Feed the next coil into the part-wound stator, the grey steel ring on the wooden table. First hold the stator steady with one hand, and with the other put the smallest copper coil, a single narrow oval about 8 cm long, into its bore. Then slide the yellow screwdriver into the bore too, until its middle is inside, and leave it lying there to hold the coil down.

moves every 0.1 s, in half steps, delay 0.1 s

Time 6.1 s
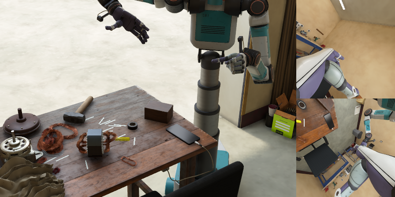C529 R478658668500526404594533509093t515463605i521631599m504632603r487632599l468624577e451643790 L574678644406502467469533589065t515510622i516397619m506463587r491469579l482468571e645737737

R451418445472530436500
R434424447474534437500
R418434449479536436500
R403446453483538436500
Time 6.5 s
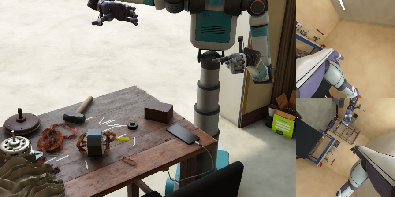C529 R466643657487512402598490486093t515463605i521631599m504632603r487632599l468624577e450647787 L574678644406502467469533589065t515510622i516397619m506463587r491469579l482468571e645737737

R395460457488540436500
R390478462493540438500
R390496467498540437500
R395512471503540439500
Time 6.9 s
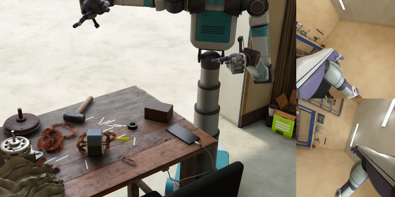C529 R442636648465517408574444462093t515463605i521631599m504632603r487632599l468624577e449651781 L574678644406502467469533589065t515510622i516397619m506463587r491469579l482468571e645737737

R403528473510536440500
R413540475513532440500
R427548479517528440500
R442558482523522442500
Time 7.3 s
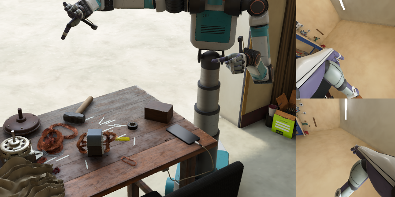C529 R421645643456543421529424442093t515463605i521631599m504632603r487632599l468624577e448655775 L574678644406502467469533589065t515510622i516397619m506463587r491469579l482468571e645737737

R460562485524516444500
R479564486525512445500
R495562487525508445500
R511554487524502448500e501498465
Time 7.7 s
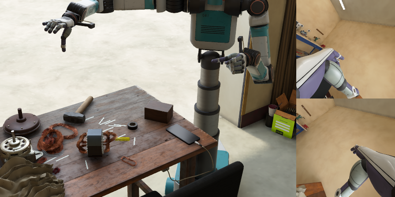C529 R414660640474572436490432427093t515463605i521631599m504632603r487632599l468624577e448655767 L574678644406502467469533589065t515510622i516397619m506463587r491469579l482468571e645737737

R525546491525498450500e502490471
R535534492523494451500e503488469
R542526493521490454500e503490469
R549520494520486457500e504490466
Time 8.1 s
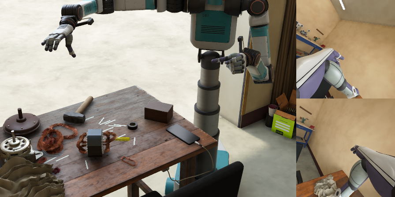C529 R422670638507587450469454416093t515463605i521631599m504632603r487632599l468624577e449654760 L574678644406501467469533589065t515510622i516397619m506463587r491469579l482468571e645737737

R553512496521484459500e506488469
R552506499520482462500e507486467
R551502502517478465500e509484463 Le500500500
R548500504516476471500e511482462 Le502500499
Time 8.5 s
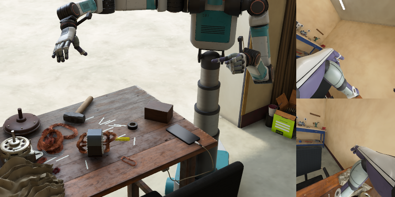C529 R436673638542585469472480406093t515463605i521631599m504632603r487632599l468624577e451650751 L574678644406502467469533589065t515510622i516397619m506463587r491469579l482468571e645737737

R540498506516474475500e514480458 Le502500499
R532498508516474480500e518480454
R524496510513476486500e516484455
R517496511510480492500e513484461
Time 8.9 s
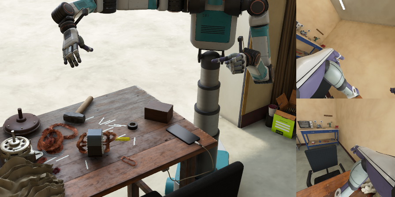C529 R444672640559580488489494401093t515463605i521631599m504632603r487632599l468624577e454646741 L574678644406502467469533589065t515510622i516397619m506463587r491469579l482468571e645737737

R511496512509482495500e515482465
R506492511507482496500e520484466
R506490511504484498500e514484467
R504490511504486500500
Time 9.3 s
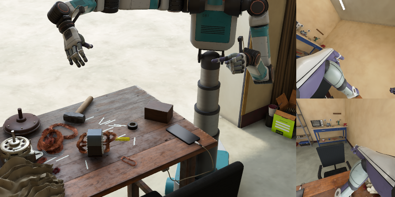C529 R445671643562579499501498400093t515463605i521631599m504632603r487632599l468624577e457643736 L574678644406501467469533589065t515510622i516397619m506463587r491469579l482468571e645737737

R503488510503488501500
R504488507501490502500
R502488508500492500500
R502488508500492500500
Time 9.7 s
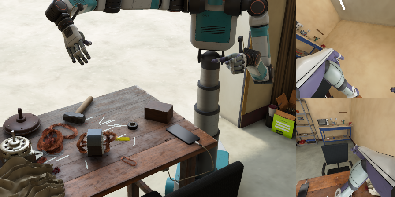C529 R446669645561579506509500400093t515463605i521631599m504632603r487632599l468624577e459642731 L574678644406502467469533589065t515510622i516397619m506463587r491469579l482468571e645737737

R501490506500494500500e509490491
R502492504500496500500
hold
hold
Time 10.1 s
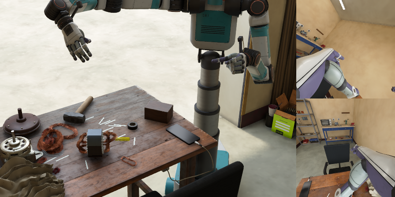C529 R446667646561579508513500401093t515463605i521631599m504632603r487632599l468624577e461640729 L574678644406501467469533589065t515510622i516397619m506463587r491469579l482468571e645737737

hold
L489502497500502496500t500497500i500502501
L477504492501506490500t500494500i500505502
L458506486503510485500t500491500i500508502
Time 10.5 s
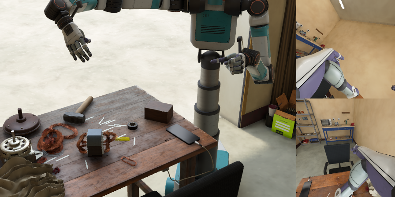C529 R446667646561579508513500401093t515463605i521631599m504632603r487632599l468624577e461640729 L572678643405505469472534590061t515507622i516399619m506463587r491469579l482468571e646736734

L442510482505516479500t500490500i499510503
L430512477504518475500t500490498i499509500
L424512473505520472500t500489491i500509495
L419512473504520470500t500489487i500509490
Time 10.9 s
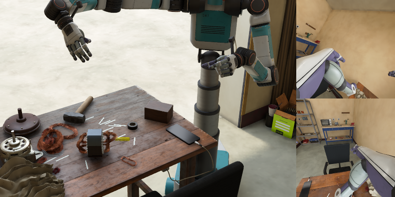C529 R446667646561579508513500401093t515463605i521631599m504632603r487632599l468624577e461640729 L559681639404520480488535593045t515496621i515409621m506463587r491469579l482468571e646732723

L420512475504520470500t501491488i501509486
L420512475504520470500i501510488
R501498502 L420512475504520470500t501494496i501504493
L419514473504520470500t501495497i501504497
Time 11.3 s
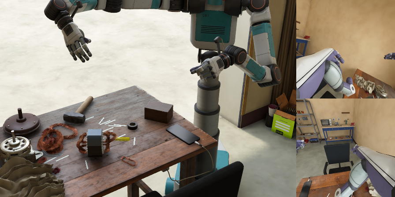C529 R446667646561579508513500401093t515463605i521631599m504632603r487632599l468624577e461640729 L541685634409541495509532594028t516485608i516422607m506463587r491469579l482468571e641722704

L418514474506520469500t500497499i500501500r500500499
L418512474506520469500t500490498i501510497m500502497r500501496l501500497e459420425
L418512474505520472500t500499500i500502500m500501500r500500499l501500500e454412429
L419512473505518472500t500500499i500499500
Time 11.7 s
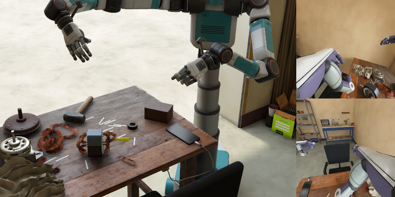C529 R446667646561579508513500401093t515463605i521631599m504632603r487632599l468624577e461640729 L524689629421561510530524592017t516478606i517427605m507464586r491469577l482468569e632708687

L418512474504520470500m500499501
L416514475504520470500
L416514475505520472500e399404478
L425512480503516476500e406400487
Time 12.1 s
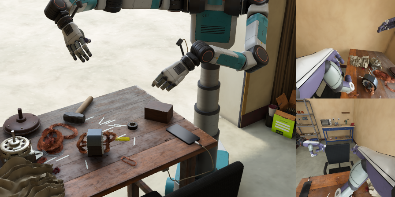C529 R446667646561579508513500401093t515463605i521631599m504632603r487632599l468624577e461640729 L504694623441577526550509586021t516480605i517424605m507464586r491469578l482468570e609684677

L438508482502514478500e406404504
L451506486502510483500e407414514
L463504491500508488500e417426523
L478502494498504492500e439452522
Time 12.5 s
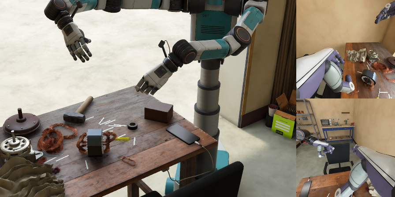C529 R446667646561579508513500401093t515463605i521631599m504632603r487632599l468624577e461640729 L494696620453583532558501582021t516480605i517424605m507464586r491469578l482468570e594669678

Le474480510
hold
L500498500500500500500
hold
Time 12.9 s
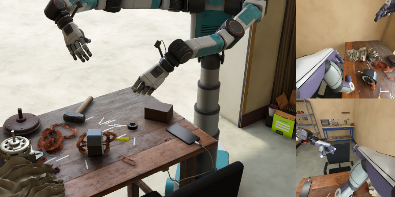C529 R446667646561579508513500401093t515463605i521631599m504632603r487632599l468624577e461640729 L492696619456584532559500581021t516480605i517424605m507464586r491469578l482468570e587662681

L499498503
hold
hold
R501502502 L500502500
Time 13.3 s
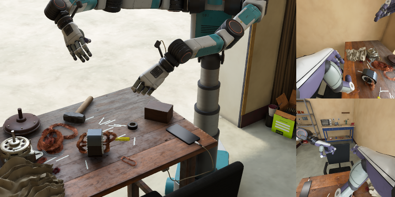C529 R446667646561579508513500401093t515463605i521631599m504632603r487632599l468624577e461640729 L492696619456584532559500581021t516480605i517424605m507464586r491469578l482468570e586662681

R501508502e500518496 L498508501e498514501
R500518500e499534494 L498516501e500526500
R502528499e498544496 L502528499e501540497
R500534500500500500500e496550500 L502534499e501548497
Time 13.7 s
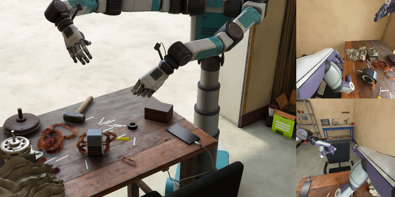C529 R446671646561579508513500401093t515463605i521631599m504632603r487632599l468624577e460646729 L492700619456584532559500581021t516480605i517424605m507464586r491469578l482468570e586667681

R501544502e494558501 L501546502e501556497
R500550500e492562502 L498550501e501556497
R500548500e494560501 L500550500e503558496
R501542502e494552501 L501542502e504554495
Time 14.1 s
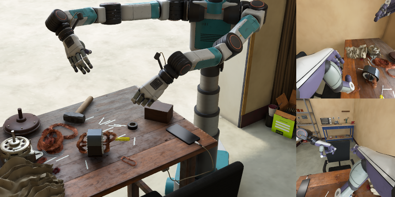C529 R446682646561579508513500401093t515463605i521631599m504632603r487632599l468624577e459659729 L492711619456584532559500581021t516480605i517424605m507464586r491469578l482468570e586680680

R501532502e496542500 L503530501e503544494
R503530501e497540499 L501528502e502542495
R501532502e497542499 L500534500502500499500e502544495
R501538502e496548500 L500540500e502550495
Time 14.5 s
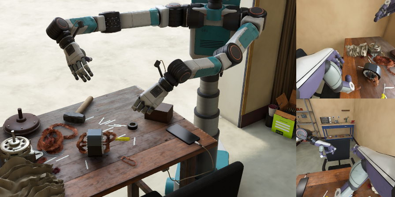C529 R446690646561579508513500401093t515463605i521631599m504632603r487632599l468624577e458669730 L492719619456584532559500581021t516480605i517424605m507464586r491469578l482468570e587690679

R500542500e496552500 L500542500e503556494
R501542502500500500500e495554498 L501542502e503558494
R501540502e495552498 L501540502e503556494
R500540500e495550498 L500540500e503554494
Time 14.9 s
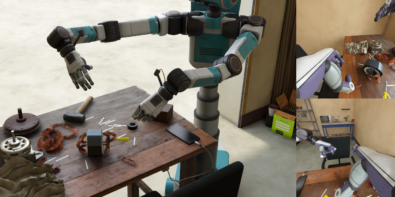C529 R446699646561579509514500401093t515463605i521631599m504632603r487632599l468624577e456681730 L492728619456584532559499581021t516480605i517424605m507464586r491469578l482468570e588702678

R502538499e495550498 L500538500e503554494
R503540501e495552498 L500540500e503556494
R501542502e496554500 L501540502e503556494
R499538503e495550498 L501538502e503554494
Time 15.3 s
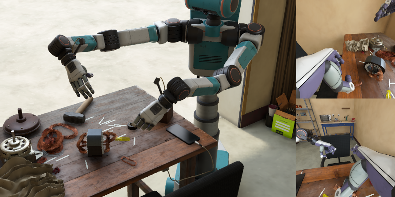C529 R446708646561579508514500401093t515463605i521631599m504632603r487632599l468624577e455693730 L492737619456584532559499581021t516480605i517424605m507464586r491469578l482468570e588715676

R501536502e495548498 L500538500e503552494
R503538501e495550498 L500538500e501554493
R500540500e496554497 L500540500e501558493
R500542500e495556496 L501542502e502560495
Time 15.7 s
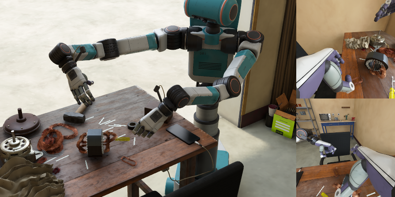C529 R446716646561579509514500401093t515463605i521631599m504632603r487632599l468624577e454701730 L492745619456584532559499581021t516480605i517424605m507464586r491469578l482468570e589723675

R501540502e496554497 L501538502e502558495
R502538504e495554498 L501536502e501556493
R501536502e495554496 L500538500e501556493
R501532502e496552493 L500532500e499556494
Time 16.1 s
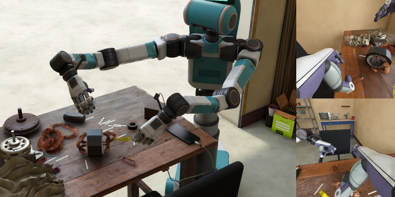C529 R446725646561579508513500401093t515463605i521631599m504632603r487632599l468624577e453713730 L492754619456584532559499581021t516480605i517424605m507464586r491469578l482468570e589736674

R501524502e498546492 L501522502e499548494
R501512502e500534491 L499512503e499530498
Re502518492 L501502502498500501500e496514502
R501500502 L501498502
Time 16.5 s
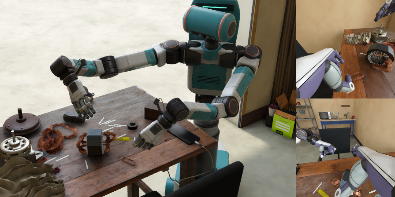C529 R446729646561579508513500401093t515463605i521631599m504632603r487632599l468624577e452723728 L492759619456584532559500581021t516480605i517424605m507464586r491469578l482468570e588746672

hold
R501502502
hold
hold
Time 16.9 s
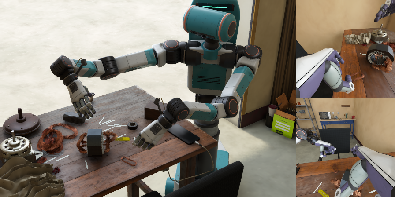C529 R446729646561579508514500401093t515463605i521631599m504632603r487632599l468624577e453724728 L492758619456584532559500581021t516480605i517424605m507464586r491469578l482468570e588747673

R500510500e504518491 L500510500e496514502
R499528498e506546481 L500528500e490536503
R500546496e506566478 L500546500502500499500e489556504
R501550497e506570481 L500552500e489562504
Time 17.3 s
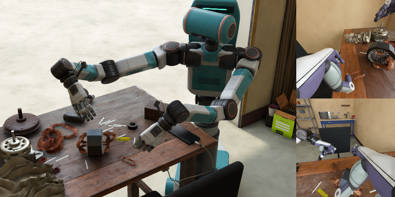C529 R446735646561579508513500401093t515463605i521631599m504632603r487632599l468624577e453733725 L492765619456584532559499581021t516480605i517424605m507464586r491469578l482468570e586754673

R501544502e503564485 L500544500e491558500
R502536504e501558486 L500536500e493554499
R502530504e502554483 L501530502e492552498
Re503542480 Le489544497
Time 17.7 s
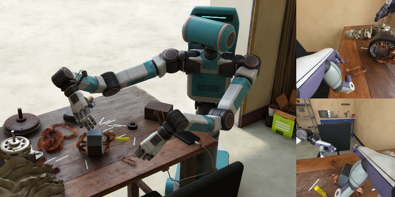C529 R446743646561579508513500401093t515463605i521631599m504632603r487632599l468624577e454743723 L492773619456584532559499581021t516480605i517424605m507464586r491469578l482468570e585763673

L501498502498500501500
hold
R500496504
hold
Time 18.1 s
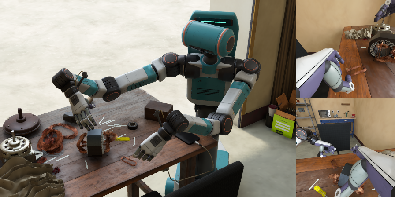C529 R446744646561579508513500401093t515463605i521631599m504632603r487632599l468624577e454749721 L492773619456584532559500581021t516480605i517424605m507464586r491469578l482468570e584769673

hold
R494506494500502500500 L493510504
R487514484500506500500 L483520507e500498500
R478528473500510500500 L471534509502502499500e503494496
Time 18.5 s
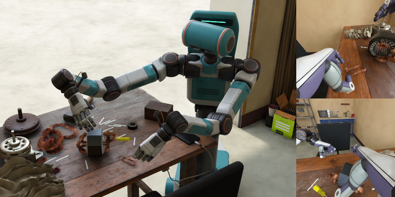C529 R445745645561579508512500401093t515463605i521631599m504632603r487632599l468624577e454749721 L491775620456584532559500581021t516480605i517424605m507464586r491469578l482468570e584769673

R476540468500512500500 L467542511e503492494
R487556475501508502500 L474544507500502500500e506496494
R499562487499504503500 L486538503e509500495
R507554496 L495530503e510504497
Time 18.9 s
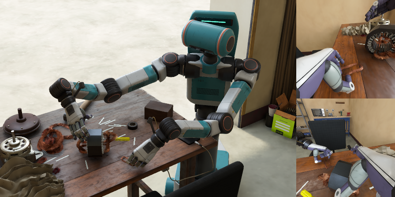C529 R442757639561579504505500400093t515463605i521631599m504632603r487632599l468624577e456752719 L485785622457584533560499580021t516480605i517424605m507464586r491469578l482468570e585767672

R509542500500502500500 L499520503e510504497
R508530502 L503512501
R505524502
R503514501
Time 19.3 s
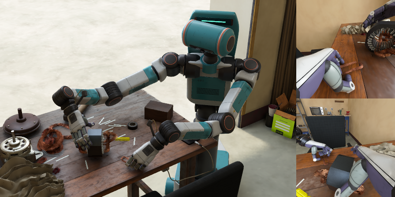C529 R443765639561579503505500400093t515463605i521631599m504632603r487632599l468624577e456757722 L485786622456584533560500580021t517480605i517424605m507464586r491469578l482468570e586767671

hold
Lt499501501
Li499500501
Rt500501501i500498502m500498502r500498502l501499502 Lt499499500i499501501
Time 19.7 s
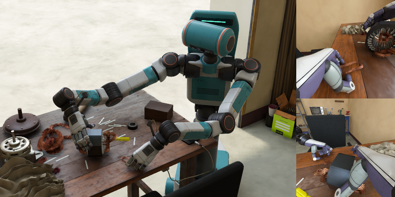C529 R443765639561579503505500400093t515463605i521631599m504632603r487632599l468624577e456758722 L485786622456584533560500580021t517480605i517424605m507464586r491469578l482468570e586767671

Rt500505503i500495505m500495505r500495505l502496505 L501512502t500496499i500504501
Rt500509506i500491508m500491508r500492508l503494508
Rt500509509i500489509m500489509r500490509l503492510 Lt500496499i500505500
Rt500512509i500489509m500489509r500489509l502492509 Lt500496499i500505500
